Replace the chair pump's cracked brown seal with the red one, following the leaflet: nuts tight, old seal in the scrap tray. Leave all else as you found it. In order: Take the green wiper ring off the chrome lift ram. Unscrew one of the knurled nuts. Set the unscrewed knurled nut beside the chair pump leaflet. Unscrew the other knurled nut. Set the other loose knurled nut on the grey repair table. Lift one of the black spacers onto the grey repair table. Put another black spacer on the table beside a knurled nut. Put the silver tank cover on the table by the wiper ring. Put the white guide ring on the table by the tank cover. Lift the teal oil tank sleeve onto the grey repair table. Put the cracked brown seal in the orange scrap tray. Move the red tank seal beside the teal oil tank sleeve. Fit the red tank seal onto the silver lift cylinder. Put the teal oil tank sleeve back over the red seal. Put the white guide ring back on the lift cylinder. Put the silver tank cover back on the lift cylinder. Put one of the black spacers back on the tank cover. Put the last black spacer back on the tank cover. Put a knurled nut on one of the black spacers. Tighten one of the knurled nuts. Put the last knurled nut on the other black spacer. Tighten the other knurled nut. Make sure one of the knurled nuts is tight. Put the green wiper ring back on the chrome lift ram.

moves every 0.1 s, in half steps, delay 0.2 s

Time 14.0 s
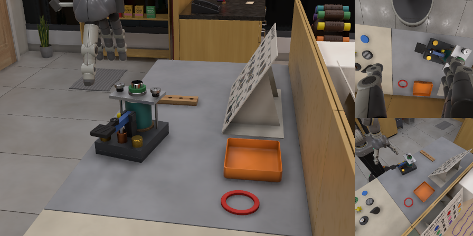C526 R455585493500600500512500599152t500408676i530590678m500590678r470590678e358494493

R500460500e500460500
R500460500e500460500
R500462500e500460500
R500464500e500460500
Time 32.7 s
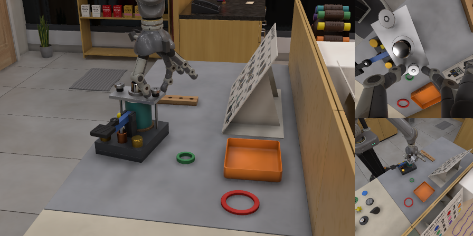C526 R483620543501600502575498566037t500469676i530625657m500529678r470624657e406497511

Rt500505500m500495500
Rt500500499m500495500
R500500500500498500500t500504499m500496499
R500500500500486500500t500511496i500496503m500485494r500495504
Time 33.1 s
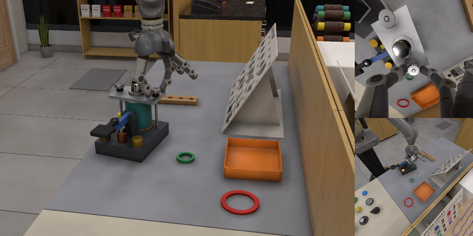C526 R483620542501600502576498566028t500473676i530625657m500524678r470624657e406497511

R500500500500472500500t500518494i500493506m500476490r500493506
R500498500500466500500t500520493i500493506m500473488r500492506
R500498500500464500500i500492506m500473488r500492506
R500498500499466499500t500519493i500492506r500492506
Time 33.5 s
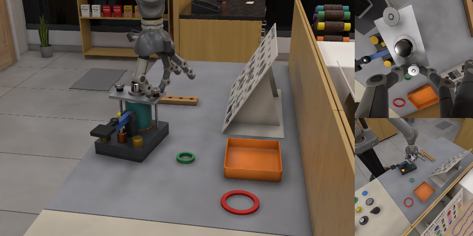C526 R483620543501600502568498574024t500475675i530621660m500522677r470621660e406497510

R500498500499466499500i500492506r500492505
R500498500500466500500i500492505r500492505e502500496
R500498500500466500500i500492505r500492505
R500498500500466500500i500493504r500492505
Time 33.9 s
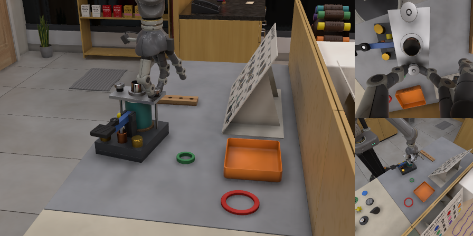C526 R483620543501600501549498587023t500475675i530613666m500522677r470612667e407497508

R500498500500466500500i500493504r500492504
R500498500500466500500i500494503r500492504
R500498500500464500500
R500498500500464500500i500496502r500496502
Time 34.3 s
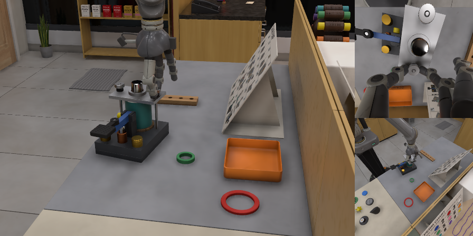C526 R483620543501600502520498598023t500475675i530603673m500522677r470601673e408497506

R500498500500468500500
R500498500500482500500
hold
hold
